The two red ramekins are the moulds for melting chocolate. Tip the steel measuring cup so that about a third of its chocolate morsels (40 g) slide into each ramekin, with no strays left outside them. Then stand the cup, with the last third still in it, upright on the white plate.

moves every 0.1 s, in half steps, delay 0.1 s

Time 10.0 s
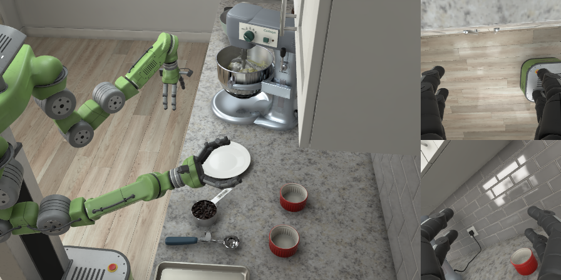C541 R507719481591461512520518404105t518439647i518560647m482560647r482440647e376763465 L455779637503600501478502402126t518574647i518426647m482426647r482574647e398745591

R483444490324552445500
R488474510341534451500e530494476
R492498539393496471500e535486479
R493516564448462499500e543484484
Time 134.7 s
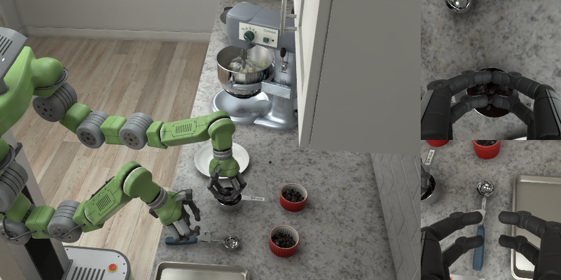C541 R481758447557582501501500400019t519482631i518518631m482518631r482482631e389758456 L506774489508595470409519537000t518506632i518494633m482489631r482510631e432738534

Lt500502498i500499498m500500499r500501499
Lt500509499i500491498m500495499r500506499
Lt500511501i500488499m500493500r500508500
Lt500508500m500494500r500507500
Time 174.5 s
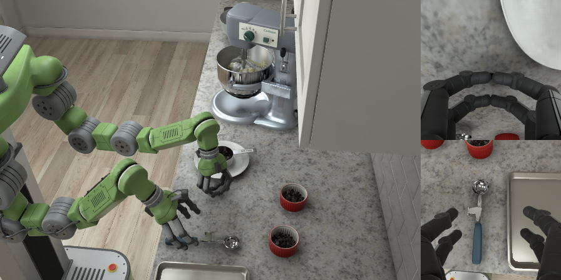C541 R479755445557582497496500400092t519446646i518554647m482554647r482446647e385754456 L499781502514597478586499551001t518509631i518492631m482494632r482506632e423750539

L501476520496492497500
L506468531497490495500
L506464541495486495500
L509464552495482495500
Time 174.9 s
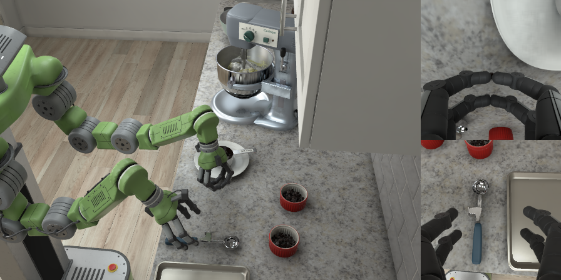C541 R479755445557582497496500400092t519446646i518554647m482554647r482446647e385754456 L500776507517596477583499556001t518509631i518492631m482494632r482506632e422749542

L512468560493478493500
L513474564493478493500
L513478566493478493500
L513484566493478493500
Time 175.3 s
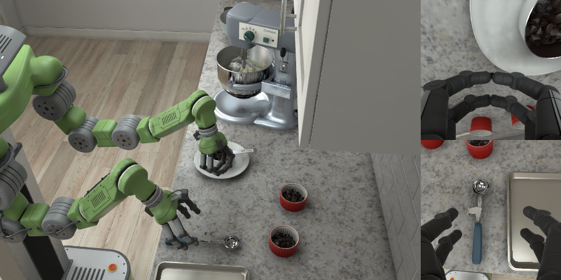C541 R479755445557582497496500400092t519446646i518554647m482554647r482446647e385754456 L502770519525594475574498568001t518509631i518492631m482494632r482506632e422751549

L513490566493476493500
L513498564493476493500
L511504562493478493500
L509514554495482495500
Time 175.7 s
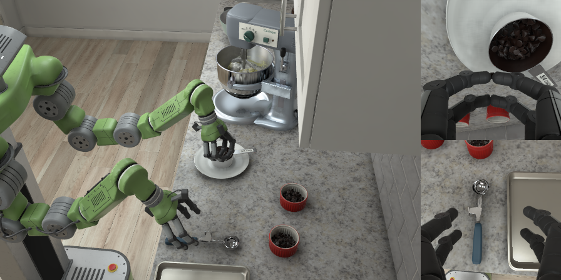C541 R479755445557582497496500400092t519446646i518554647m482554647r482446647e386754456 L506768532534591475561499579001t518509631i518492631m482494632r482506632e421755555

L507518539495486495500
L505520523
L501518510500496498500
L497512504500498500500
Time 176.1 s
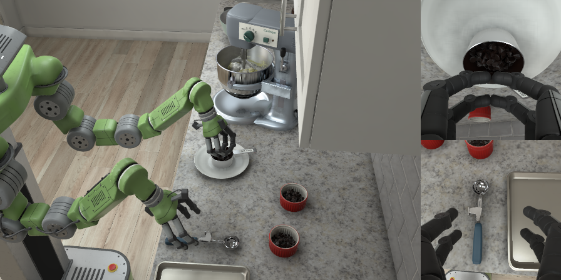C541 R479755445557582497496500400092t519446646i518554647m482554647r482446647e386754456 L508772540538589475555500584001t518509631i518492631m482494632r482506632e420760558

hold
hold
hold
hold
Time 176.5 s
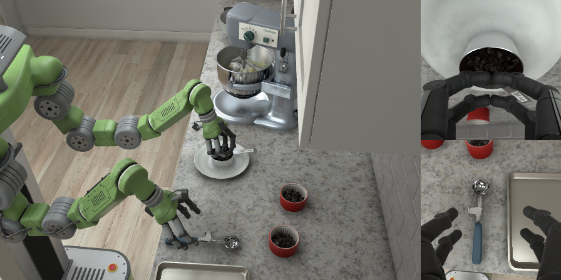C541 R479755445557582497496500400092t519446646i518554647m482554647r482446647e386754456 L507773540538589476554500584001t518509631i518492631m482494632r482506632e419760558

hold
L498498498
hold
L498498500
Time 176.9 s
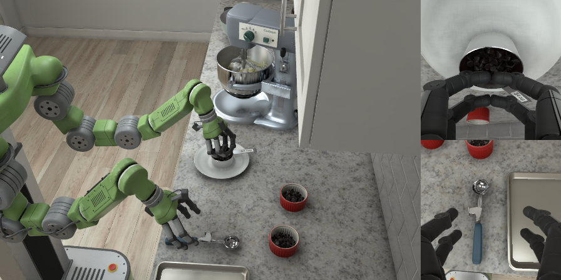C541 R479755445557582497496500400092t519446646i518554647m482554647r482446647e386754456 L507773540538589476554500584001t518509631i518492631m482494632r482506632e419760558

hold
hold
hold
hold
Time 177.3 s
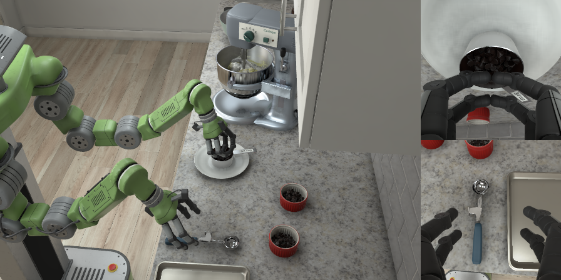C541 R479755445557582497496500400092t519446646i518554647m482554647r482446647e386754456 L507773540538589476554500584001t518509631i518492631m482494632r482506632e419760558

hold
Li500502498m500503498r500497498
Lt500502500i500498499m500498499r500502499
Lt500507500i500493500m500491499r500509499
Lt500508500i500491500m500489499r500511499
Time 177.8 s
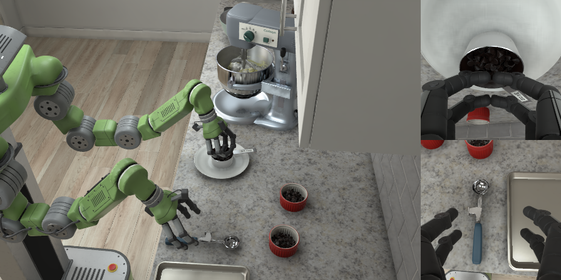C541 R479755445557582497496500400092t519446646i518554647m482554647r482446647e386754456 L507773540538589476554500584006t518512631i518490630m482491631r482509631e419760558

Lt500506500
hold
Li500498500
hold
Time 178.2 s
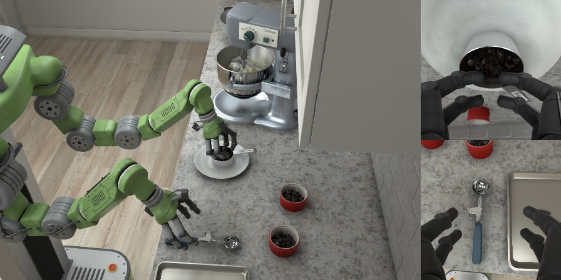C541 R479755445557582497496500400092t519446646i518554647m482554647r482446647e386754456 L507773540538589476554500584019t518518631i518483631m482483631r482517630e419760558

hold
hold
hold
hold
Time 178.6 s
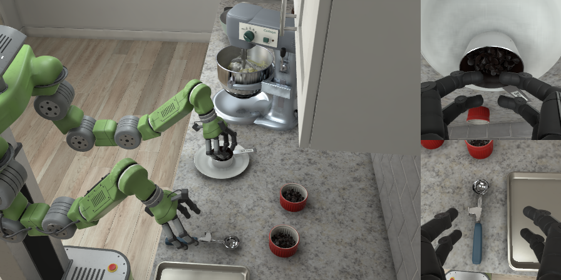C541 R479755445557582497496500400092t519446646i518554647m482554647r482446647e386754456 L507773540538589476554500584020t518518631i518482631m482482631r482518630e419760558

hold
hold
hold
hold
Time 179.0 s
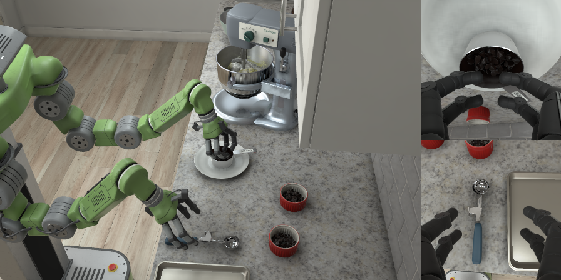C541 R479755445557582497496500400092t519446646i518554647m482554647r482446647e386754456 L507773540538589476554500584020t518518631i518482631m482482631r482518630e419760558

R487500504t500499500m500501500r500499500 L496480501t500501500i500499500m500499500r500501500
R472500510500500498500t500494500i500506500m500507500r500494500 L491462505500496498500t500507500i500493500m500493500r500507500
R457500516t500488500i500512500m500512500r500488500 L476442513501490496500t500512501i500488500m500488500r500512500
R447502521500500498500t500486500i500515499m500515500r500485500 L458438524499484496500t500515504i500484505m500484505r500516505
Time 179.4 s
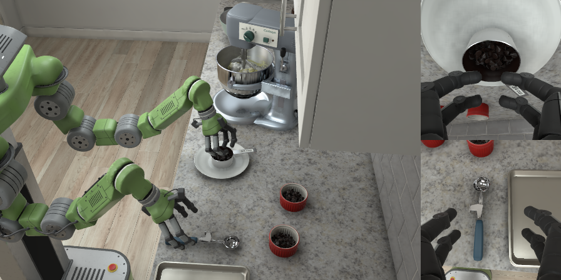C541 R474756447558582497496500400104t519440647i518560647m482560647r482440647e382757457 L506767541540589477551499586032t518524631i518476631m482476631r482523631e419758558

R436504525500500498500 L436442539497476493500t500514509i500484511m500483512r500517512
R429504528500500498500t500495500 L418458551497470492500t500510510i500488511
R427504528500500498500i500502500 L407474558497466492500i500494506m500494506r500506506
R427504528 L407486560497464492500
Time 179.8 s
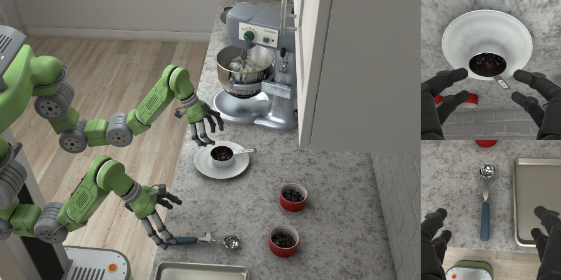C541 R461756452560580497496500400125t519429647i518570646m482571647r482429647e374765460 L491758550549585484533499594064t518539642i518459642m482459642r482541642e408760561

R427506528500500500500 L416496555497466492500t500501500e422528511
R429506528500500498500e452524509 L427502546497470493500
R436504525e454520508 L445504535499478496500
R444504522e459514506 L460506525498484498500t500501501
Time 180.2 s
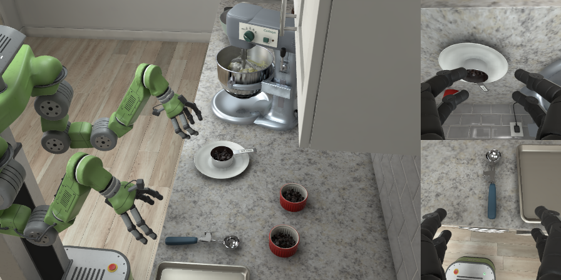C541 R447757458562579497495500400126t519429647i518571647m482571647r482429647e364771462 L476757560557582493513500599065t518540642i518459643m482459643r482541643e394766562

R457502516e467506503 L480504513
R470504512e475504503 L491502505
R483502506500500500500e486502500
Re494500499
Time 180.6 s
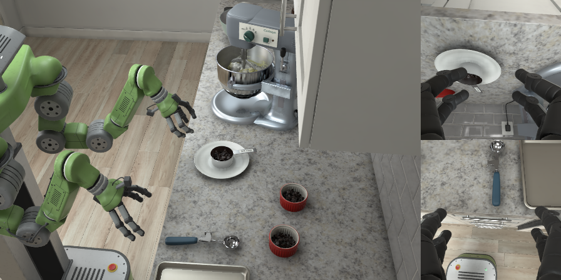C541 R441758460561579497495500400126t519429647i518571647m482571647r482429647e359772463 L474758562557582494510500600066t518541643i518459643m482459643r482541643e391767563

hold
hold
hold
hold
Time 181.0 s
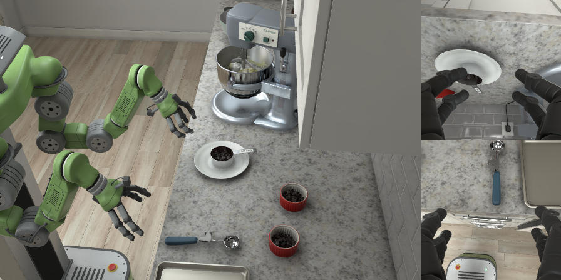C541 R440758460561579497495500400126t519429647i518571647m482571647r482429647e358772463 L474758562557582494510500600066t518541643i518459643m482459643r482541643e391767563

hold
hold
hold
hold
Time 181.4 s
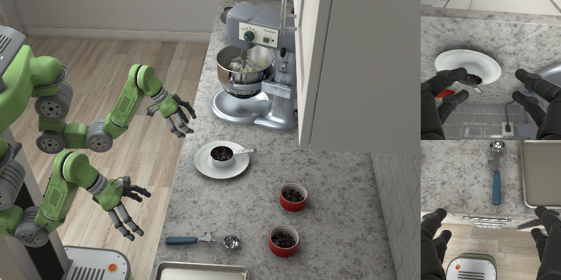C541 R440758460561579497495500400126t519429647i518571647m482571647r482429647e359772463 L474758562557582494510500600066t518541643i518459643m482459643r482541643e391767563

hold
hold
hold
hold
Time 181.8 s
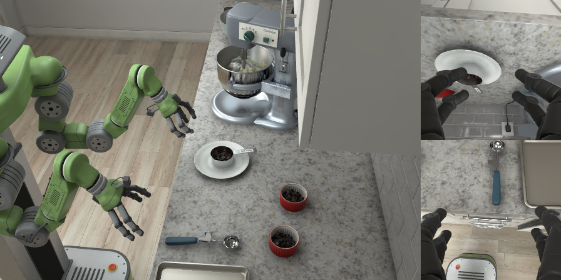C541 R440758460561579497495500400126t519429647i518571647m482571647r482429647e359772463 L474758562557582494510500600066t518541643i518459643m482459643r482541643e391767563

hold
hold
hold
hold
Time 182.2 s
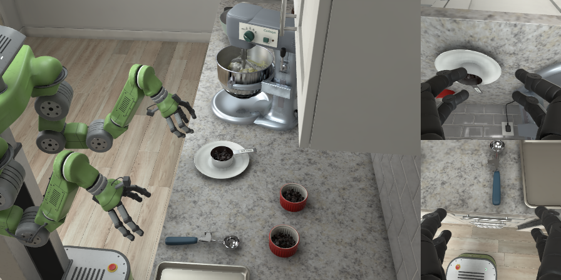C541 R440758460561579497495500400126t519429647i518571647m482571647r482429647e359772463 L474758562557582494510500600066t518541643i518459643m482459643r482541643e391767563

done
